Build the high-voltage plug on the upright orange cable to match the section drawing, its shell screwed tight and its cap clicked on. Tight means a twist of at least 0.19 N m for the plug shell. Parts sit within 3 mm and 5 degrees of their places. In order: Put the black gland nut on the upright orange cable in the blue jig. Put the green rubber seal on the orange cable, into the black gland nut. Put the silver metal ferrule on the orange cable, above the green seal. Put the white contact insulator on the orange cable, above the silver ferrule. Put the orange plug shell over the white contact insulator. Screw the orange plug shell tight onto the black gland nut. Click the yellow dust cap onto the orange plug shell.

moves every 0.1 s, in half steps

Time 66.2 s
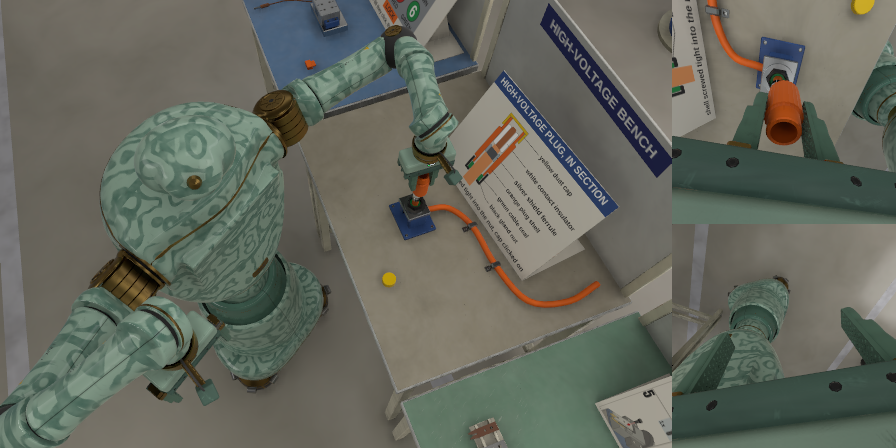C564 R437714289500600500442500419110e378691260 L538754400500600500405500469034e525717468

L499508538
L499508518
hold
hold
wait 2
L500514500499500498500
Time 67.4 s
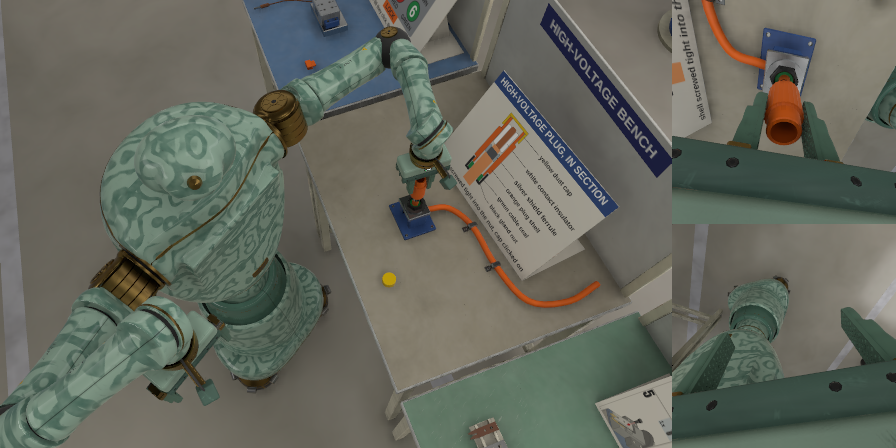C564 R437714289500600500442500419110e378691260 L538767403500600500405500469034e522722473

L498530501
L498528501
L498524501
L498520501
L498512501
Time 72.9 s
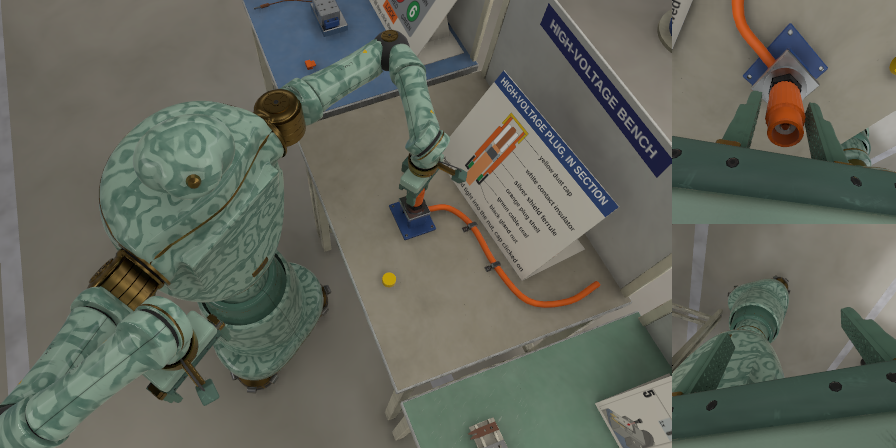C564 R437714289500600500442500419110e378691260 L538775403500600500447500415045e522725474

L497498499498394501500
L498498501498400501500e499488503
L501498502500426500500
L500500500500454500460
L498500501500478500460
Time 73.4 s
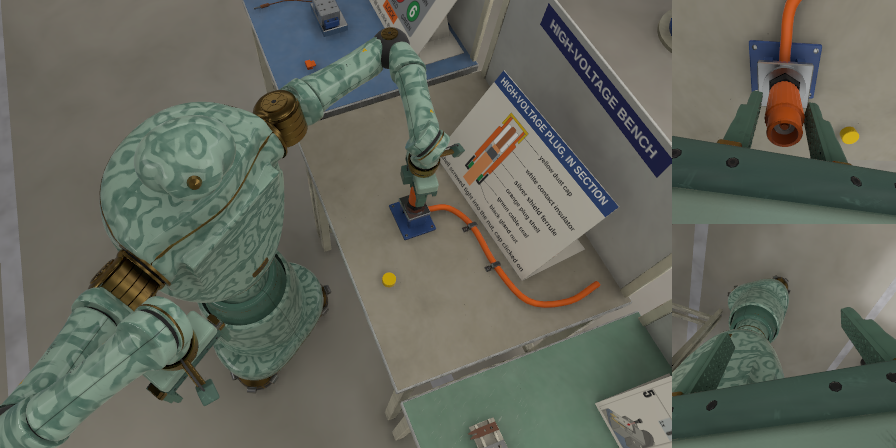C564 R437714289500600500442500419110e378691260 L538775403500600500521500402035e522723474

L498500501500494500466
hold
hold
L500500500500544500500
L500500500500586500500
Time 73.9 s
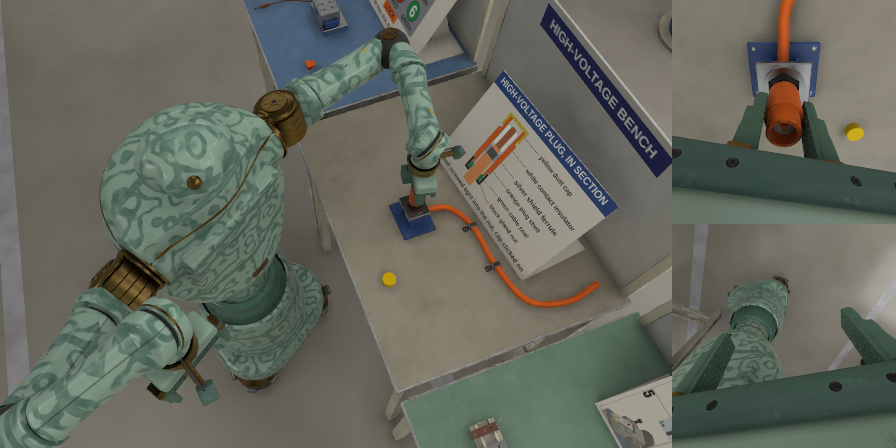C564 R437714289500600500442500419110e378691260 L538775403500600500502500400034e522724474

L498500501500604500500
L498500501500604500500
L498500501502606499500
L498500501502606499500
L499500503502606499500
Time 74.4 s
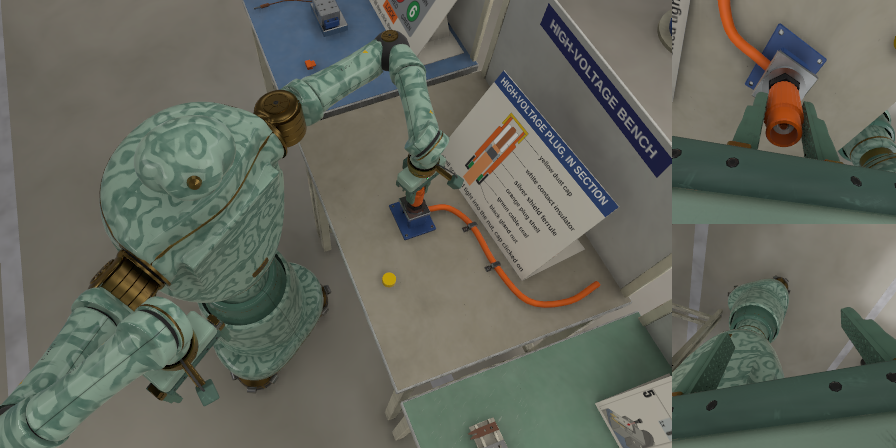C564 R437714289500600500442500419110e378691260 L538775403500600500418500443034e522725474

L499500503501606502500
L501500502503604501500
L501500502502606499500
L499500503502606499500
L499500503502606499500
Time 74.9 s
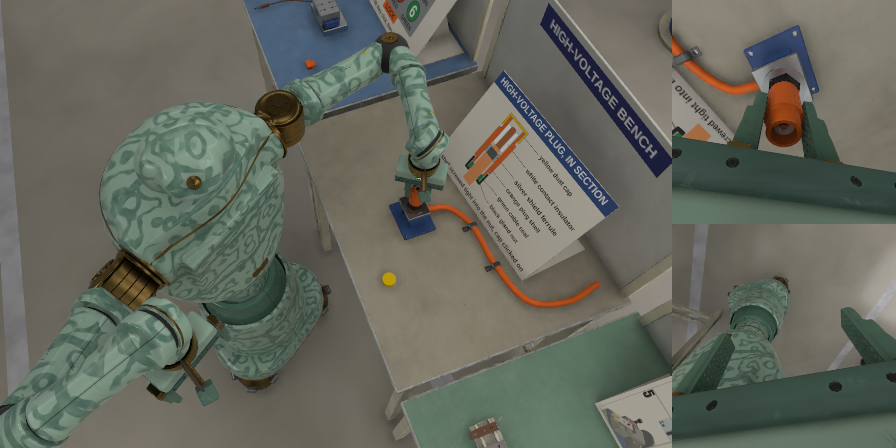C564 R437714289500600500442500419110e378691260 L538775403500600500407500536034e522727474

L501500502502606499500
L501500502502604499500e501498502
L501500502501606497500
L501500502501606497500
L501500502502606499500
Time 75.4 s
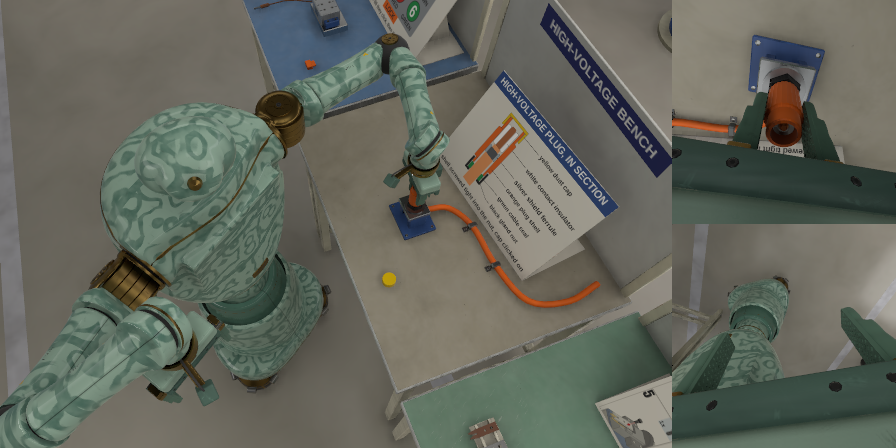C564 R437714289500600500442500419110e378691260 L537775403500600500478500598034e522728474

L501500502502604499500
L501500502499604498500
L501500502499606498500
L501500502502606499500
L501500502502606499500
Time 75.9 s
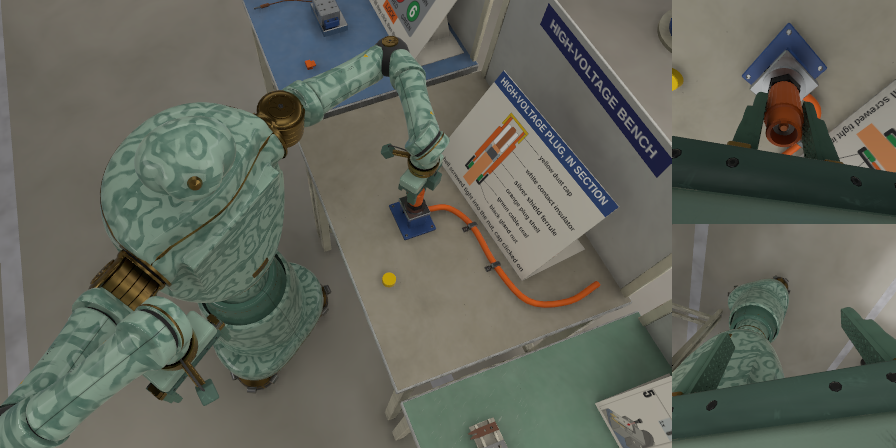C564 R437714289500600500442500419110e378691260 L537775403500600500569500573034e522730474

L501500502502606499500
L501498502499606498500
L501498502500606500500
L501500502502600499500
L501500502502576499500
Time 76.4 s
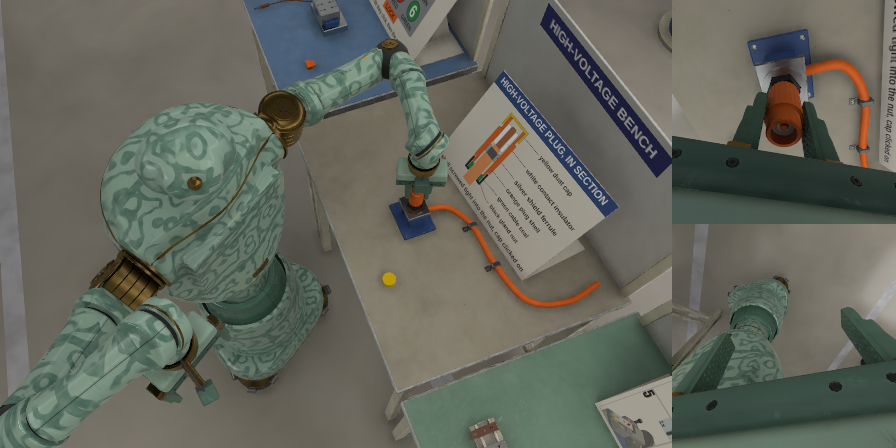C564 R437714289500600500442500419110e378691260 L538775403500600500599500487034e522732473

L501500502502544499514
L501500502500520500511
hold
hold
L497498499500492500500
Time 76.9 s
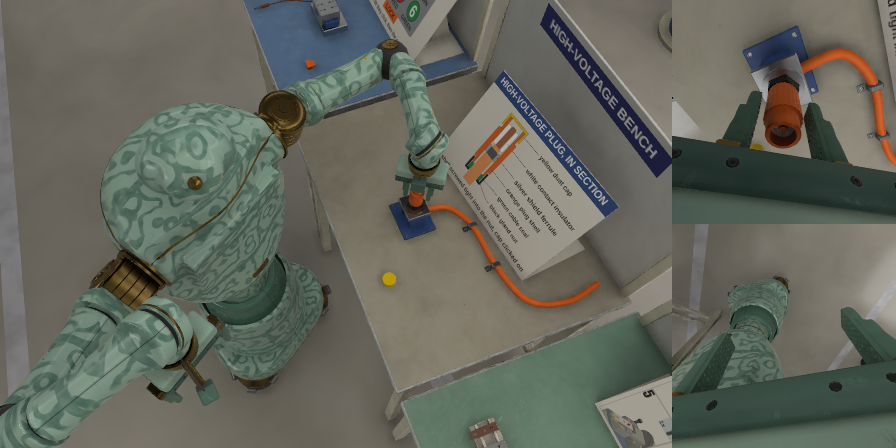C564 R437714289500600500442500419110e378691260 L538775403500600500597500474045e522732474

L500498500500456500500
L500498500500416500500e500488500
L498500501500398500500
L498500501499392498500
L498500501499392498500
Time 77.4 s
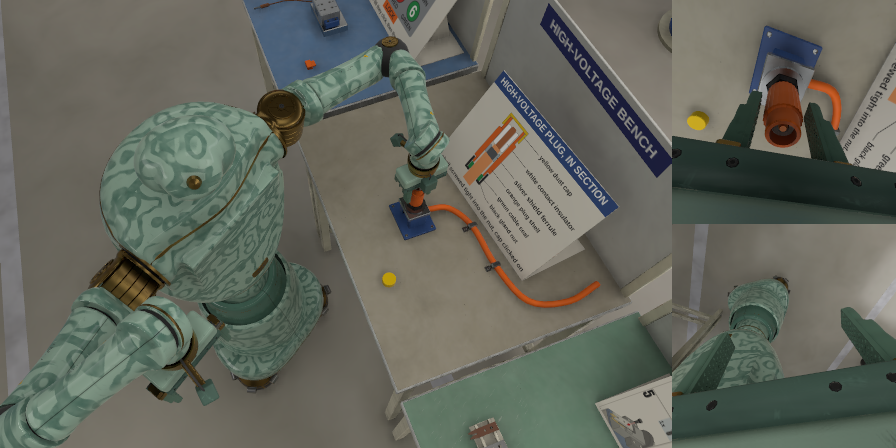C564 R437714289500600500442500419110e378691260 L538775403500600500586500552045e522730474

L500498500500394500500
L500498500498394501500
L500500500498392501500
L498500501500394500500
L498498501500394500500
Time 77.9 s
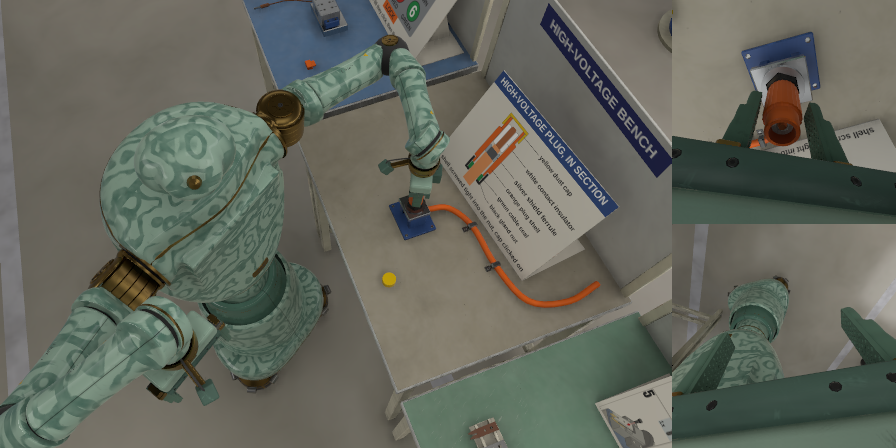C564 R437714289500600500442500419110e378691260 L538775403500600500503500600045e522729474

L499498498500394500500
L500500500500394500500
L498500501500394500500
L498498501500394500500
L500500500498392501500e498488505
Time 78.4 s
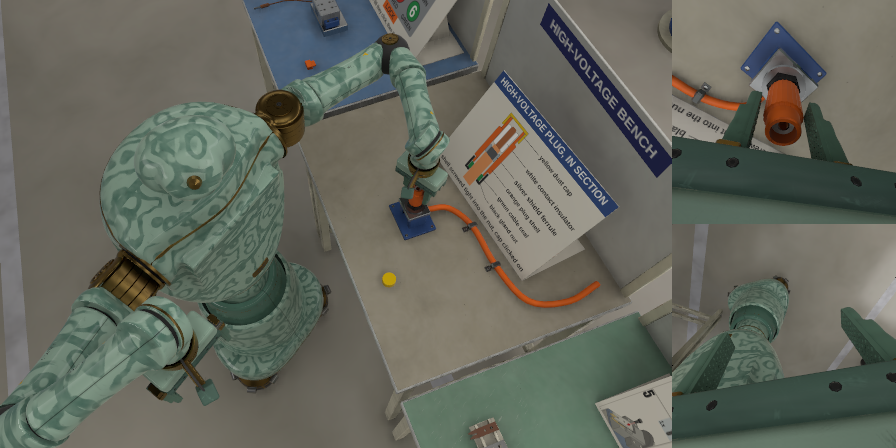C564 R437714289500600500442500419110e378691260 L538775403500600500418500557045e522728474

L500500500498394501500
L500498500500394500500
L498498501500394500500
L498500501500394500500
L500500500500394500500
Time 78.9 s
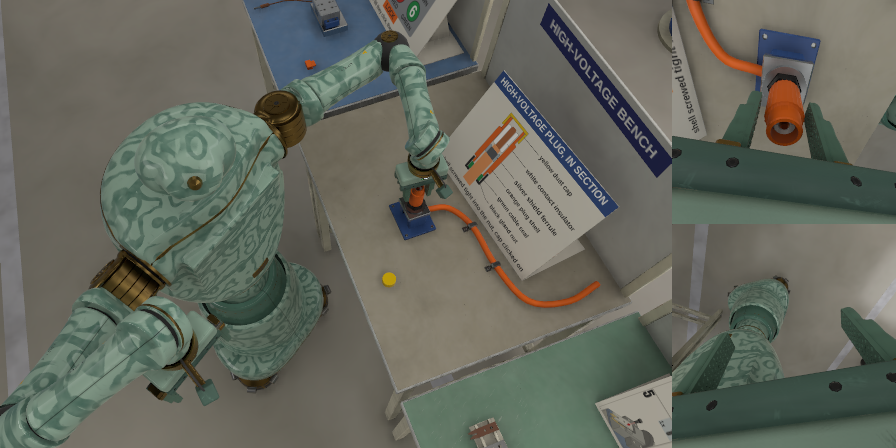C564 R437714289500600500442500419110e378691260 L538775403500600500407500462045e522726474

L500500500500392500500
L500498500498394501500
L497498499498394501500
L498500501500394500500
L500500500500392500500
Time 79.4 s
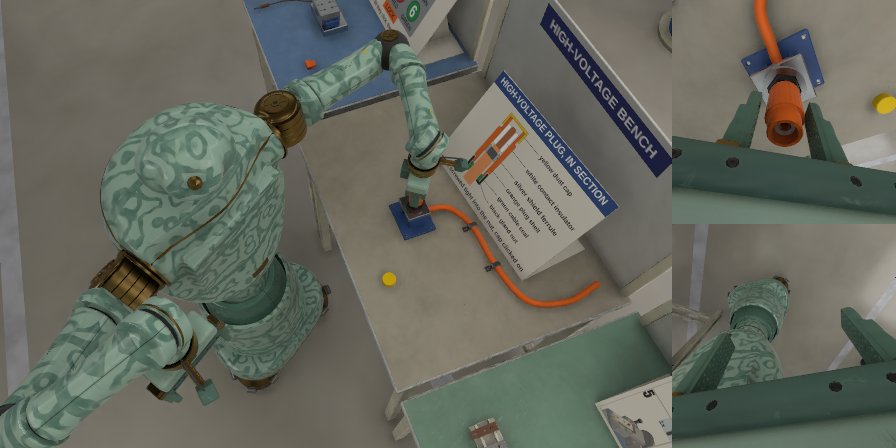C564 R437714289500600500442500419110e378691260 L538775403500600500482500402045e522725474

L500498500500398500500
L498498501500426500500e499490503
L498498501500454500460
L500500500500478500460
L500500500500492500460
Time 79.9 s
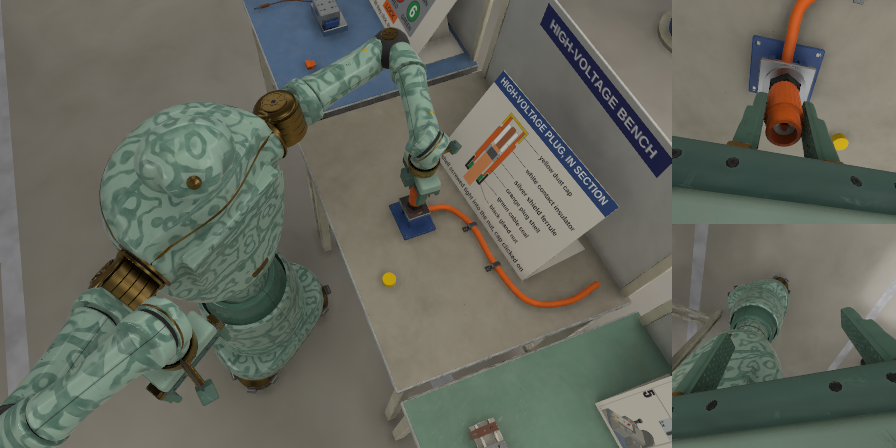C564 R437714289500600500442500419110e378691260 L538775403500600501531501405034e522723474

L500500500498500501490
L500500500497500499490
L498500501499500498490
hold
hold
hold
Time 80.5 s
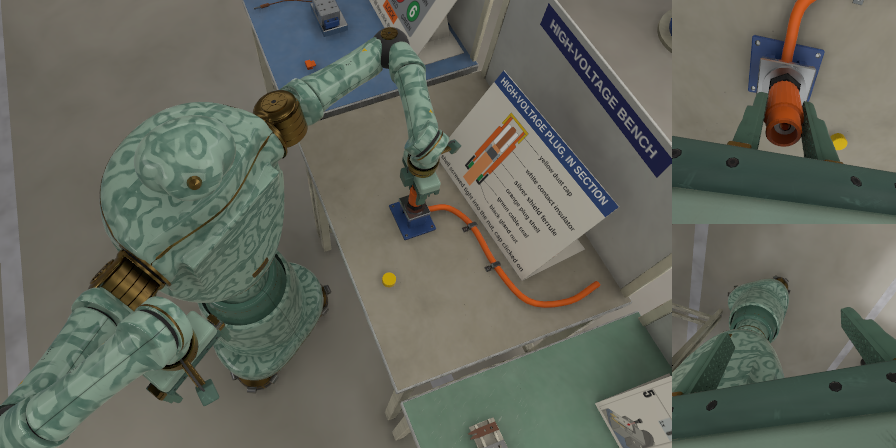C564 R437714289500600500442500419110e378691260 L538775403500600500531500405034e522723474

L500500500500544500500
L500500500500588500500
L500502500500606500500
L500502500502608499500
L500500500502608499500
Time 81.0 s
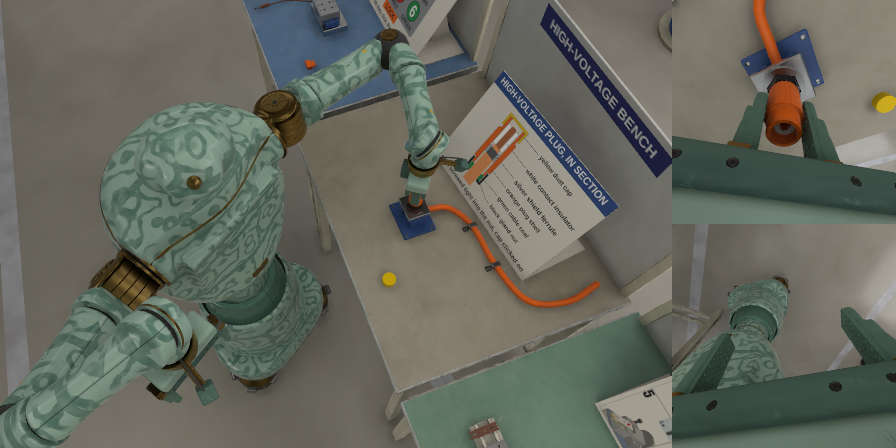C564 R437714289500600500442500419110e378691260 L538775403500600500461500408034e522725474

L500500500500606500500
L499500503500608500500
L498500501502608499500
L500500500502606499500
L501500502502608499500
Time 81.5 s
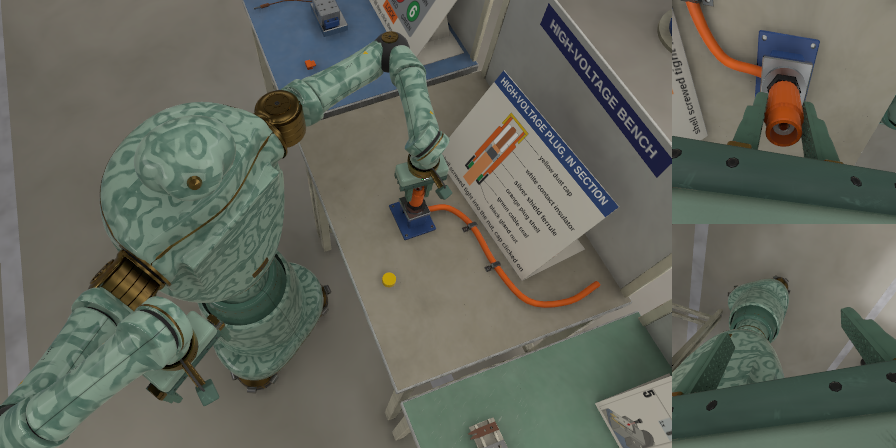C564 R437714289500600500442500419110e378691260 L538775403500600500401500483034e522726474

L499500503500606500500
L499500503502606499500e500498500
L501500502502608499500
L501500502502608499500
L501500502502608499500
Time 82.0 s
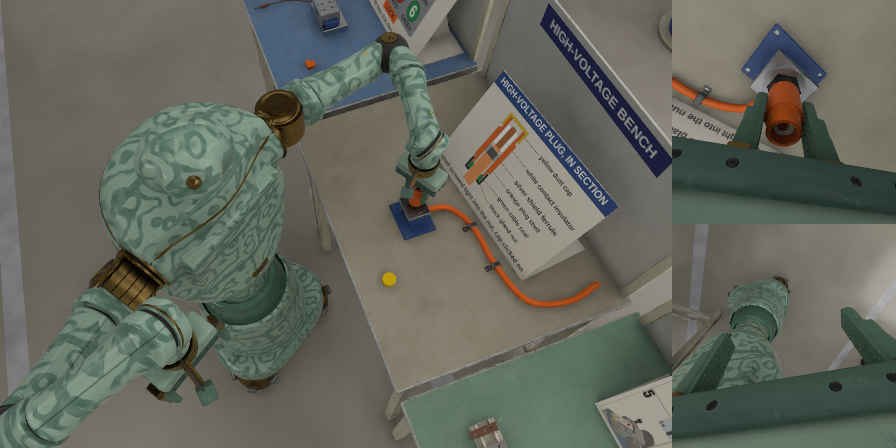C564 R437714289500600500442500419110e378691260 L538775403500600500431500573034e522727474

L501500502502608499500
L501500502502608499500
L501500502501608497500
L501500502501606497500
L501500502502606499500
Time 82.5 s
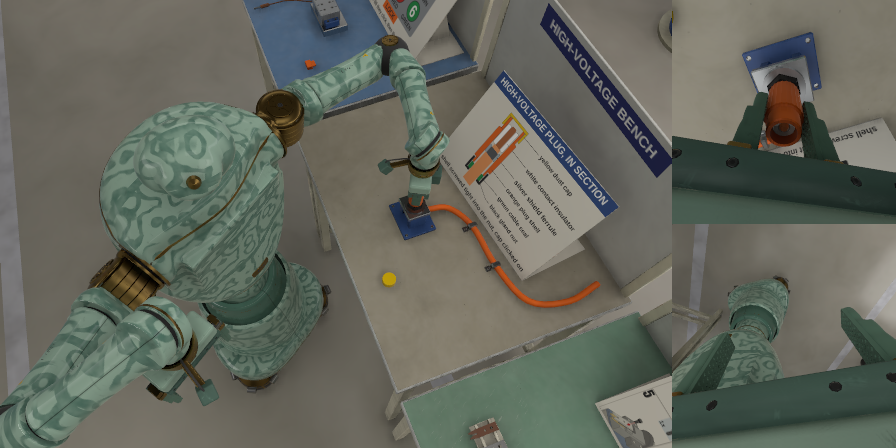C564 R437714289500600500442500419110e378691260 L537775403500600500525500597034e522729474

L501500502502606499500
L501500502500606500500
L501500502499608498500
L501500502501608497500e499500503
L501500502502608499500
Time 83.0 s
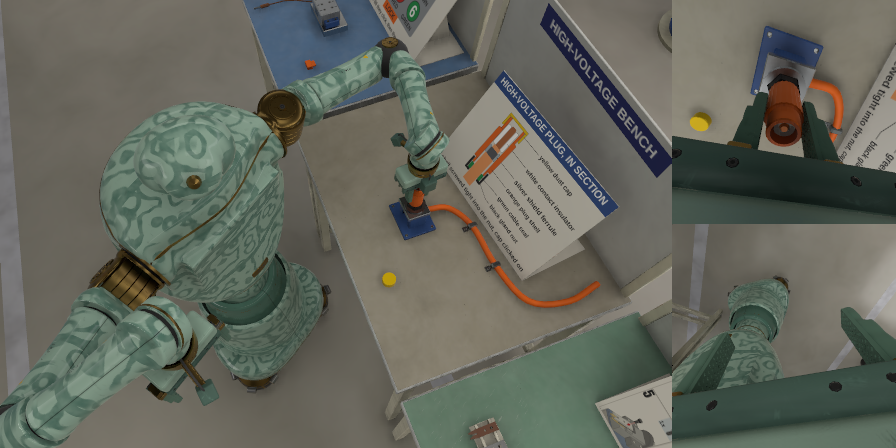C564 R437714289500600500442500419110e378691260 L537776403500600500595500532034e522731474

L501500502502602499500
L501500502500576500500
L501500502500546500514
L501500502502522499511
hold
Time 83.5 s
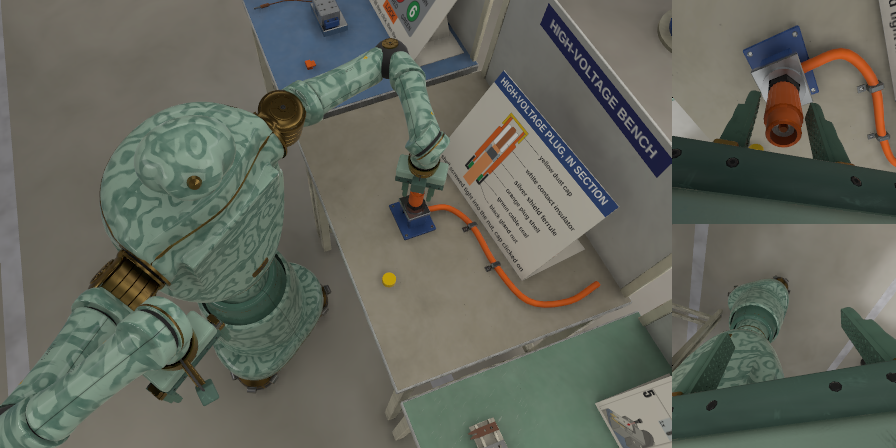C564 R437714289500600500442500419110e378691260 L538776403500600500596500473045e522731473

hold
L498500501500492500500
L500500500500454500500
L500498500497414499500
L500498500497396499500
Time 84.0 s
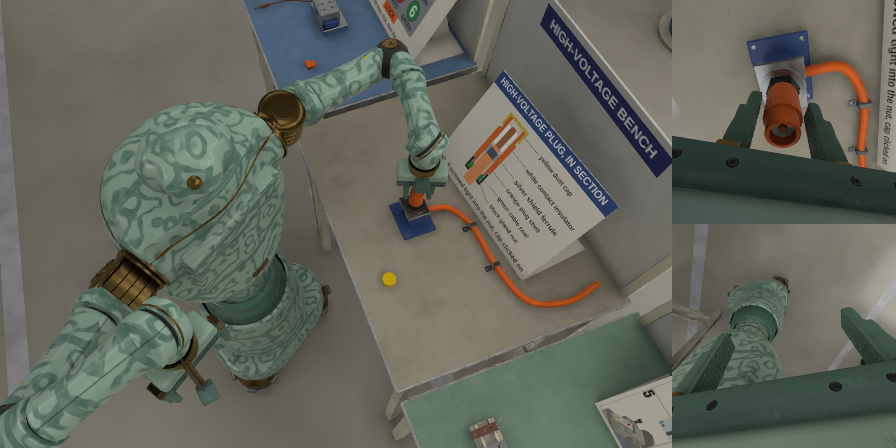C564 R437714289500600500442500419110e378691260 L538776403500600500600500505045e522731474

L498498501500390500500
L498500501500390500500
L500500500500392500500
L498500501498392501500
L499498498498390501500
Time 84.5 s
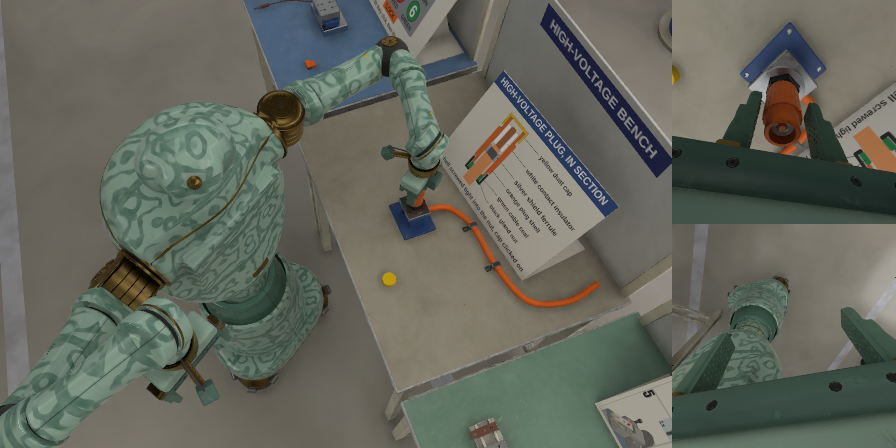C564 R437714289500600500442500419110e378691260 L538776403500600500549500587045e522730474

L500500500500390500500
L500500500500392500500
L498500501500392500500
L498498501500392500500e500488500
L498498501500392500500
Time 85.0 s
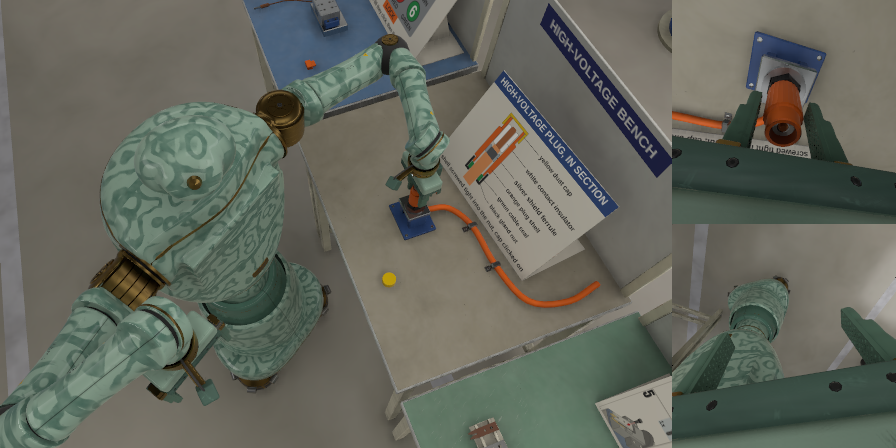C564 R437714289500600500442500419110e378691260 L538776403500600500452500588045e522728474

L500498500500392500500
L500500500500392500500
L500500500500390500500
L498500501500392500500
L498498501500392500500
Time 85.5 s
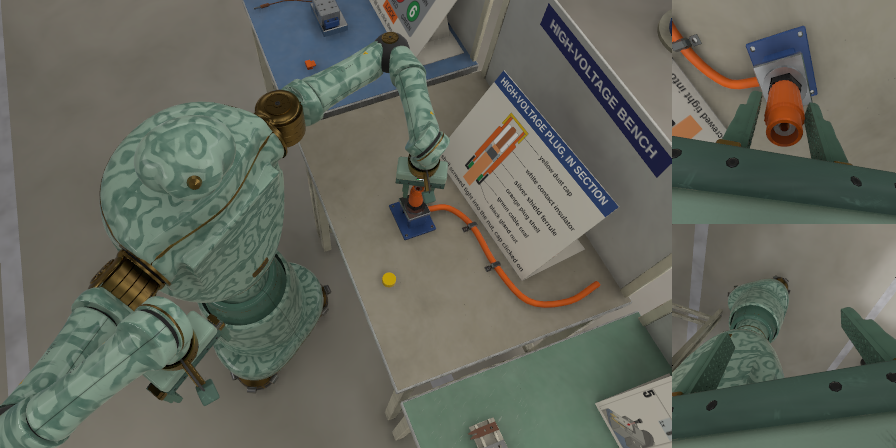C564 R437714289500600500442500419110e378691260 L538776403500600500400500506045e522727474

L498498501498394501500
L500500500498392501500
L500500500500392500500
L499500498500390500500
L499498498500392500500e501488502
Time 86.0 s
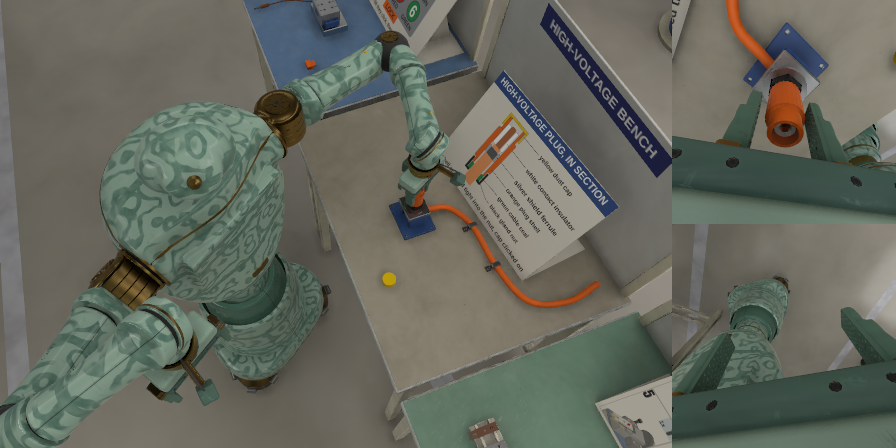C564 R437714289500600500442500419110e378691260 L538776403500600500441500419045e522726474

L498498501500390500500
L498498501500392500500
L498500501498396501500
L500500500498424501500
L500500500500454500460
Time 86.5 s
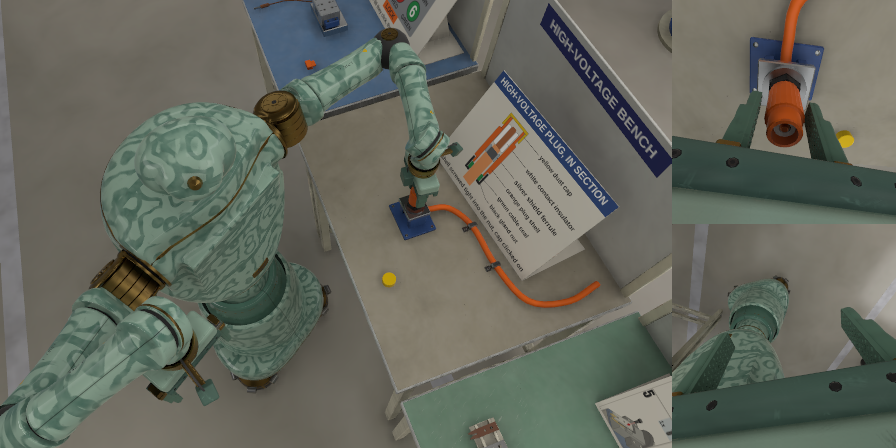C564 R437714289500600500442500419110e378691260 L538776403500600500529500404045e522724474

L500498500500478500460
L498498501499492498466
hold
hold
hold
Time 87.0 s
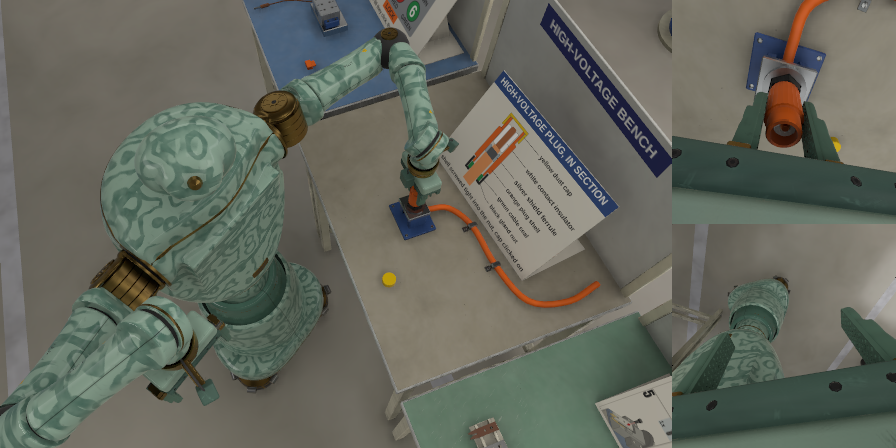C564 R437714289500600500442500419110e378691260 L538776403500600500539500408034e522724474

L500500500500544500500
L500500500500586500500
L500500500500604500500
L500500500502604499500
L500500500502604499500
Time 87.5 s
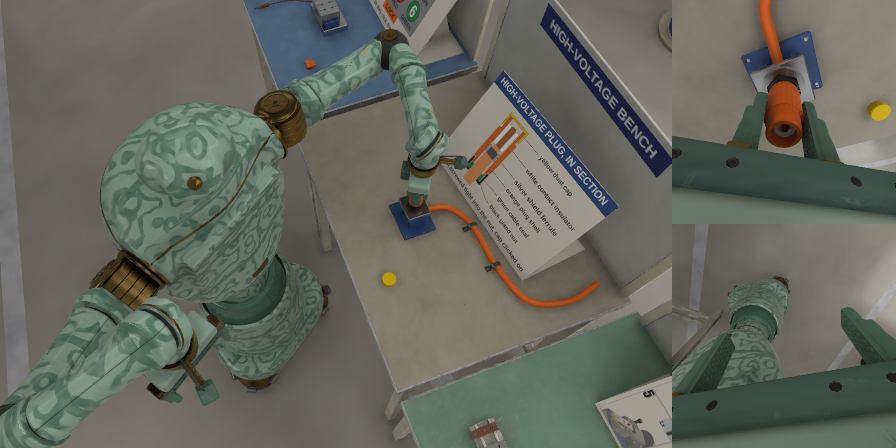C564 R437714289500600500442500419110e378691260 L538776403500600500470500405034e522725474

L500500500502604499500
L500498500500604500500
L501498502500606500500
L499500503500602500500e499498498
L498500501502604499500
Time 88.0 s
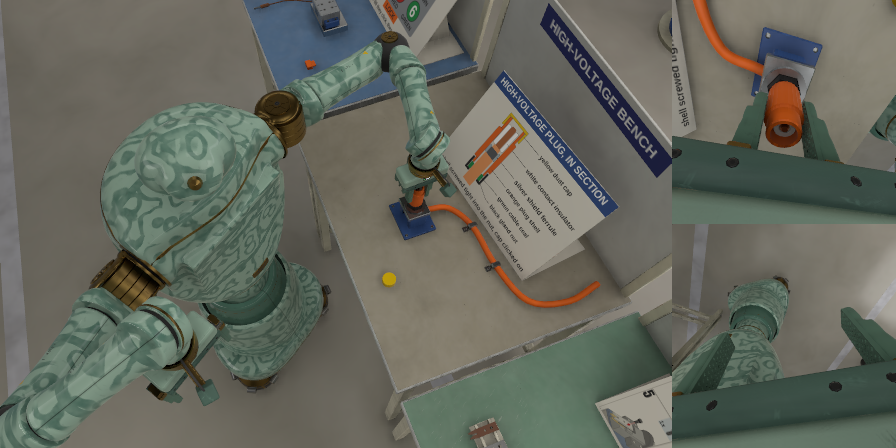C564 R437714289500600500442500419110e378691260 L538776403499600500404499470034e522726474

L498500501501606497500
L501500502502606499500
L501498502502604499500
L501498502502604499500
L501498502502602499500
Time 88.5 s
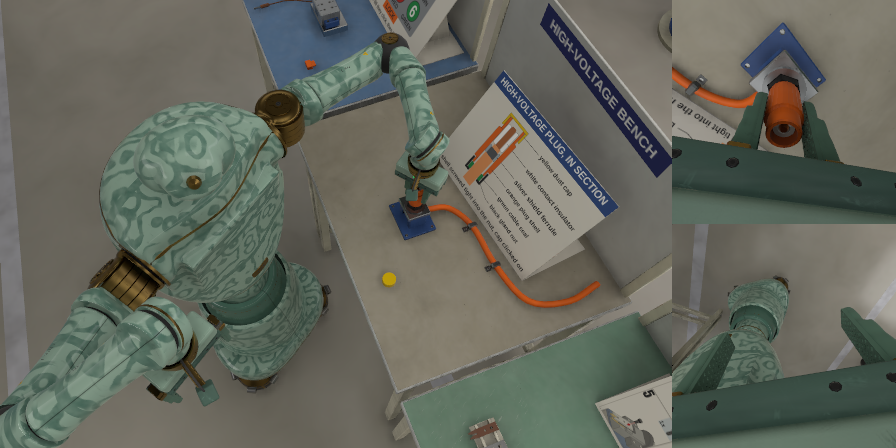C564 R437714289500600500442500419110e378691260 L538776403500600500422500563034e522727474

L501500502502604499500
L501500502501606497500
L501500502499604498500
L501498502500604500500
L501498502502602499500
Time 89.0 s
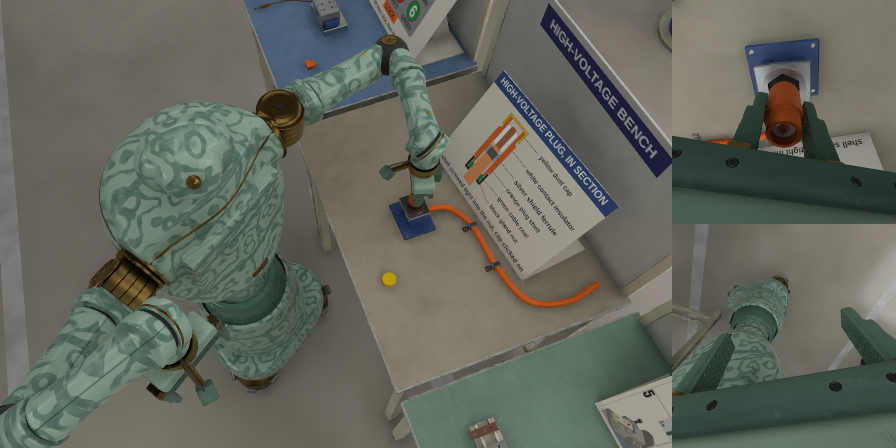C564 R437714289500600500442500419110e378691260 L538776403499600499507501600034e522729474

L501498502501580497500
L501500502501554497500
L501500502502544499500e501494502
L501498502502542499500
L501498502500542500500
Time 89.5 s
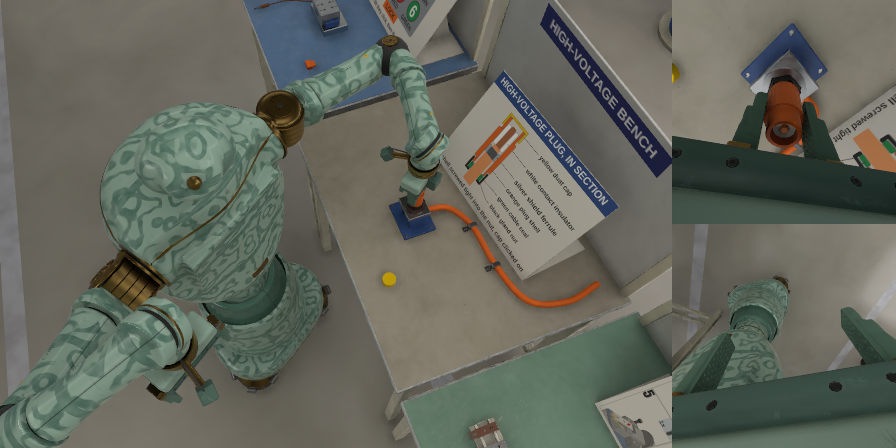C564 R437714289500600500442500419110e378691260 L538776403500600500560500580034e522729474

L501498502499542498500
L501500502501542497500
L501500502502542499500
L501500502502542499500
L501500502500542500500
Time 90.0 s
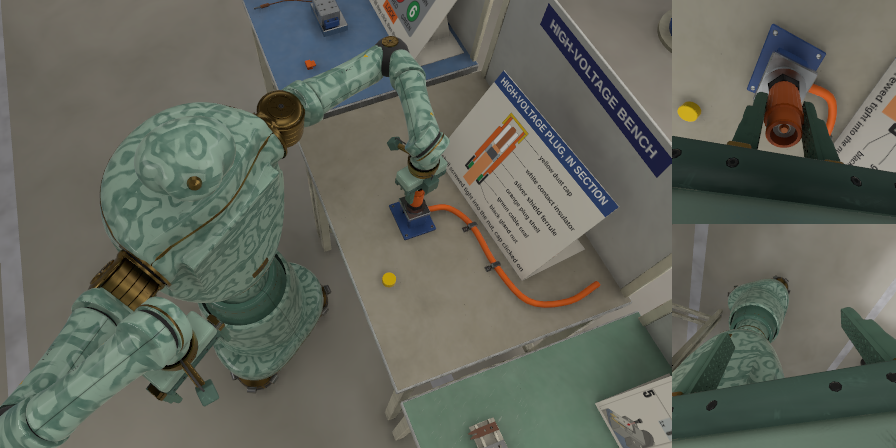C564 R437714289500600500442500419110e378691260 L538776403500600500586500551034e522730474

L501500502500542500500
L501500502501540497500
L501500502501532497500
L500500500500492500500
hold
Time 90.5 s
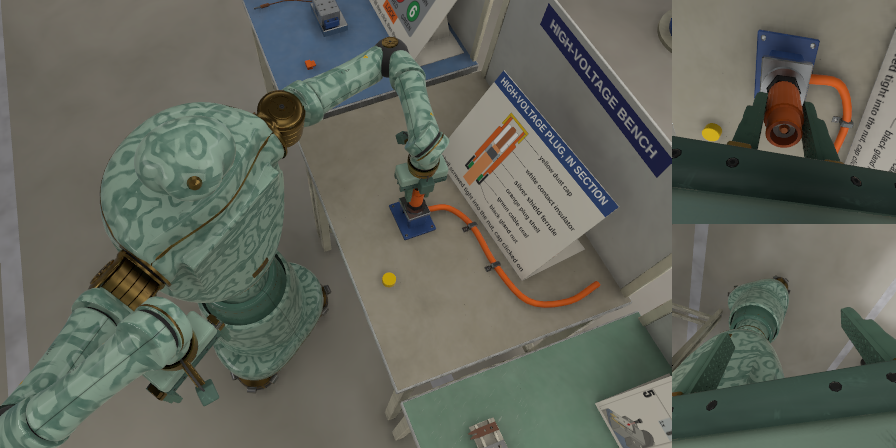C564 R437714289500600500442500419110e378691260 L538776403500600500595500531034e522730474

hold
hold
hold
L498498501500500500514
L500498500500500500513
hold
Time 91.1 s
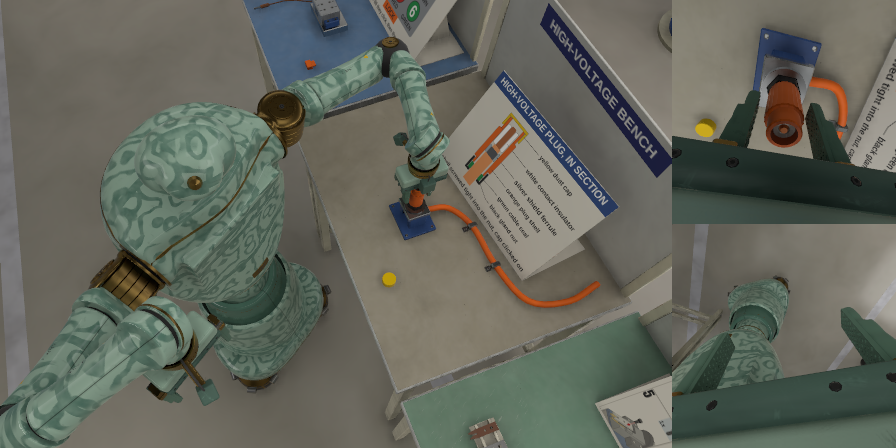C564 R437714289500600500442500419110e378691260 L538776403500600500594500534047e522730474

hold
L498496501
L499480498
L501466488
L503472462
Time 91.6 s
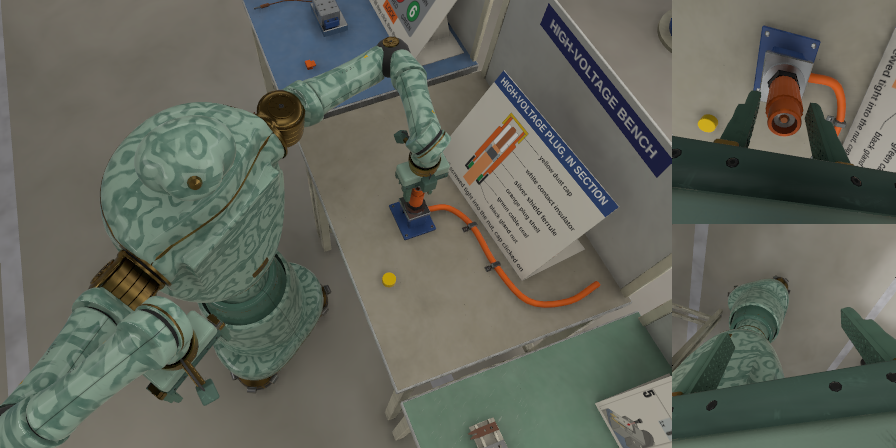C564 R437714289500600500442500419110e378691260 L538772402500600500594500535047e523729472

L502490436500502500505
L493514414
L477530403499502498503
L461540406
L452546412498502501500
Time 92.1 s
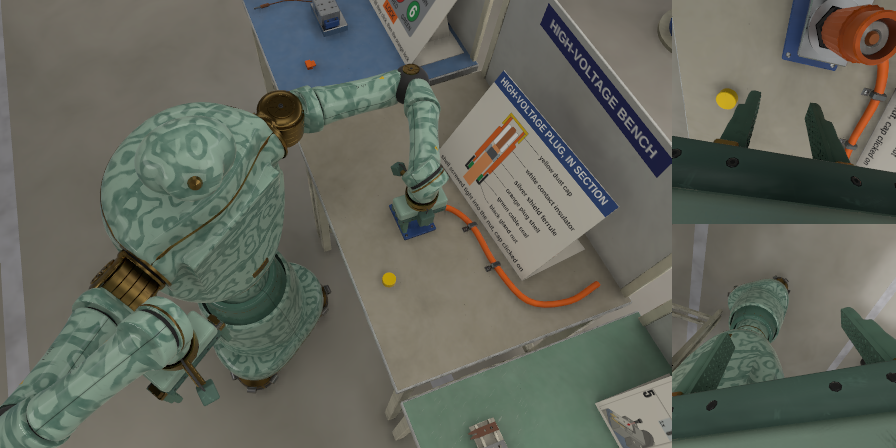C564 R437714289500600500442500419110e378691260 L534776380500600500594500533047e533733452

L449554418498502501500
L449558424
L455558432499502498500
L467556445
L479546463498502501500
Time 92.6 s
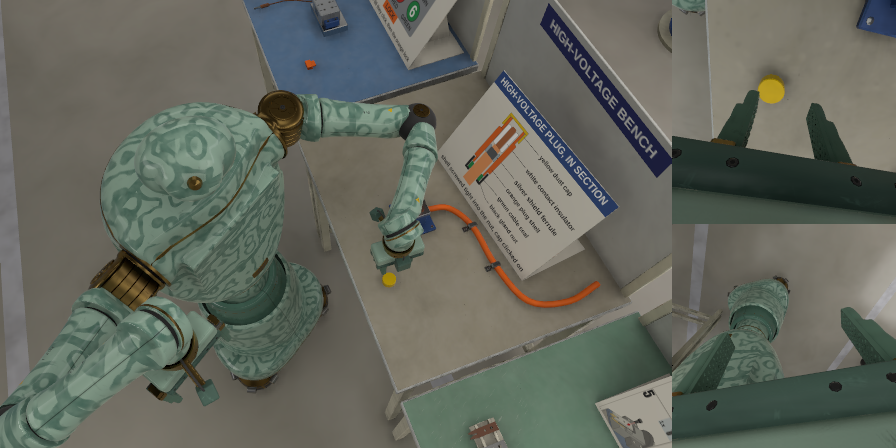C564 R437714289500600500442500419110e378691260 L522791361500600501595499531050e536742432

L487534481
L495518493
hold
hold
hold
hold
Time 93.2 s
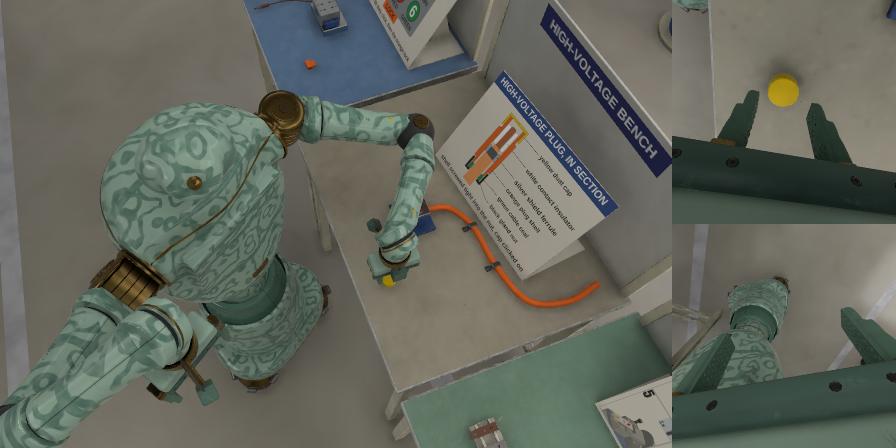C564 R437714289500600500442500419110e378691260 L521796358500600500595500531050e536746429

L495518504
L493536505
L495540504
L499532503
L498518501
